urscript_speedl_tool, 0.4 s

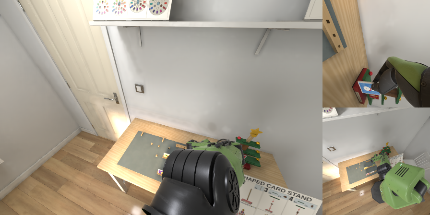R 382 770 436, 77 57 -27, 37 -5 93, 0, tips 15 37 124, 17 51 125, 6 45 62, -10 43 55. Base. Head -60 39. Camera 901, 0 63 78, 100 0 0

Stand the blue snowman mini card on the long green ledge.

speedl(in_tool([0.040, -0.002, 0.028, 0.00, 0.00, 0.00]), a=5)
rq_move(255)
set_thumb([0.000, 0.000, 0.000])
set_index([0.000, 0.000, 0.000])
set_middle([0.000, 0.000, 0.000])
set_ring([0.000, 0.000, 0.000])
set_base([0.000, 0.000, 0.000])
set_head([0.00, 0.00])
